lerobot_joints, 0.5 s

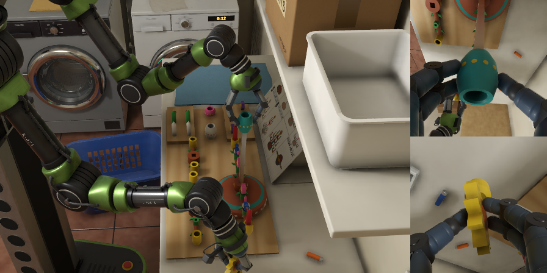R joints 7 19 89 -12 -68 -148, 653 -298 172, 9 13 -99, -82 58 0, 11, tips 0 -15 145, 12 12 147, -12 15 146. L joints -11 25 109 1 -89 -147, 631 66 349, 9 -38 -92, 97 23 0, 35, tips 0 26 145, 12 -26 146, -12 -25 146. Torso joints 785. Base. Camera 707 -1022 1233, -13 74 -66, 99 17 0
{"right_j1.pos": 7.5, "right_j2.pos": 18.9, "right_j3.pos": 89.0, "right_j4.pos": -12.0, "right_j5.pos": -68.4, "right_j6.pos": -148.5, "right_grip.pos": 9, "right_thumb_x.pos": 0.0, "right_thumb_y.pos": -14.8, "right_thumb_z.pos": 145.3, "right_index_x.pos": 11.5, "right_index_y.pos": 11.9, "right_index_z.pos": 146.8, "right_middle_x.pos": -11.5, "right_middle_y.pos": 14.8, "right_middle_z.pos": 146.0, "left_j1.pos": -10.6, "left_j2.pos": 25.4, "left_j3.pos": 108.9, "left_j4.pos": 0.7, "left_j5.pos": -89.1, "left_j6.pos": -147.3, "left_grip.pos": 28, "left_thumb_x.pos": 0.0, "left_thumb_y.pos": 26.1, "left_thumb_z.pos": 144.5, "left_index_x.pos": 11.5, "left_index_y.pos": -26.4, "left_index_z.pos": 146.4, "left_middle_x.pos": -11.5, "left_middle_y.pos": -25.1, "left_middle_z.pos": 146.2, "t1.pos": 785.0, "forward.pos": 0.0, "left.pos": 0.0, "turn_left.pos": 0.0}

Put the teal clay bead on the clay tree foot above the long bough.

{"right_j1.pos": 7.5, "right_j2.pos": 18.9, "right_j3.pos": 89.1, "right_j4.pos": -11.9, "right_j5.pos": -68.4, "right_j6.pos": -148.5, "right_grip.pos": 0, "right_thumb_x.pos": 0.0, "right_thumb_y.pos": 4.5, "right_thumb_z.pos": 137.1, "right_index_x.pos": 11.5, "right_index_y.pos": -3.4, "right_index_z.pos": 139.9, "right_middle_x.pos": -11.5, "right_middle_y.pos": -4.3, "right_middle_z.pos": 137.4, "left_j1.pos": -10.5, "left_j2.pos": 24.3, "left_j3.pos": 108.4, "left_j4.pos": 0.7, "left_j5.pos": -87.6, "left_j6.pos": -147.3, "left_grip.pos": 16, "left_thumb_x.pos": 0.0, "left_thumb_y.pos": 11.0, "left_thumb_z.pos": 139.8, "left_index_x.pos": 11.5, "left_index_y.pos": -13.5, "left_index_z.pos": 143.2, "left_middle_x.pos": -11.5, "left_middle_y.pos": -12.6, "left_middle_z.pos": 142.5, "t1.pos": 785.1, "forward.pos": 0.0, "left.pos": 0.0, "turn_left.pos": 0.0}
